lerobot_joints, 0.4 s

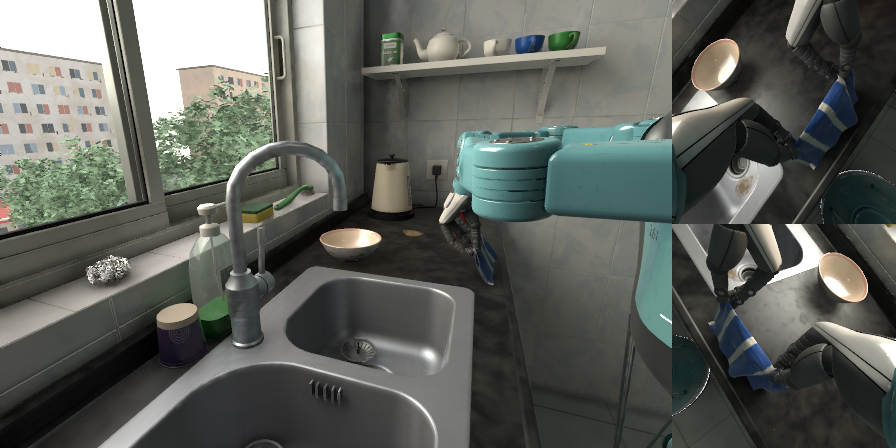R joints 97 69 -84 116 -89 77 -152, 437 -280 79, -46 -1 -89, 83 36 -43, 0, tips 15 38 125, 21 51 126, 4 49 125. L joints 99 -6 -87 82 79 -81 73, 433 -142 79, -46 -1 -89, -85 31 44, 0, tips 15 -38 125, 22 -50 126, 4 -49 126. Torso joints 204. Camera 439 638 349, 37 -89 -28, -93 -38 -2
{"right_j1.pos": 96.6, "right_j2.pos": 69.2, "right_j3.pos": -83.8, "right_j4.pos": 115.9, "right_j5.pos": -88.8, "right_j6.pos": 77.4, "right_j7.pos": -151.7, "right_grip.pos": 0, "right_thumb_x.pos": 15.0, "right_thumb_y.pos": 38.3, "right_thumb_z.pos": 124.7, "right_index_x.pos": 20.8, "right_index_y.pos": 51.1, "right_index_z.pos": 125.7, "right_middle_x.pos": 3.8, "right_middle_y.pos": 49.2, "right_middle_z.pos": 125.2, "left_j1.pos": 99.5, "left_j2.pos": -5.6, "left_j3.pos": -87.3, "left_j4.pos": 81.9, "left_j5.pos": 78.6, "left_j6.pos": -81.1, "left_j7.pos": 72.7, "left_grip.pos": 0, "left_thumb_x.pos": 14.9, "left_thumb_y.pos": -37.5, "left_thumb_z.pos": 125.0, "left_index_x.pos": 22.4, "left_index_y.pos": -49.8, "left_index_z.pos": 125.5, "left_middle_x.pos": 3.8, "left_middle_y.pos": -48.5, "left_middle_z.pos": 125.8, "t1.pos": 204.1}

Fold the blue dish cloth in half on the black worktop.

{"right_j1.pos": 93.7, "right_j2.pos": 60.4, "right_j3.pos": -84.4, "right_j4.pos": 101.6, "right_j5.pos": -90.7, "right_j6.pos": 74.9, "right_j7.pos": -157.5, "right_grip.pos": 0, "right_thumb_x.pos": 16.3, "right_thumb_y.pos": 53.3, "right_thumb_z.pos": 119.3, "right_index_x.pos": 19.8, "right_index_y.pos": 40.4, "right_index_z.pos": 121.6, "right_middle_x.pos": 4.3, "right_middle_y.pos": 44.9, "right_middle_z.pos": 123.0, "left_j1.pos": 96.3, "left_j2.pos": -8.2, "left_j3.pos": -87.8, "left_j4.pos": 66.4, "left_j5.pos": 77.6, "left_j6.pos": -77.3, "left_j7.pos": 60.1, "left_grip.pos": 0, "left_thumb_x.pos": 16.1, "left_thumb_y.pos": -53.6, "left_thumb_z.pos": 119.5, "left_index_x.pos": 20.0, "left_index_y.pos": -38.2, "left_index_z.pos": 120.7, "left_middle_x.pos": 4.4, "left_middle_y.pos": -43.3, "left_middle_z.pos": 123.3, "t1.pos": 204.1}
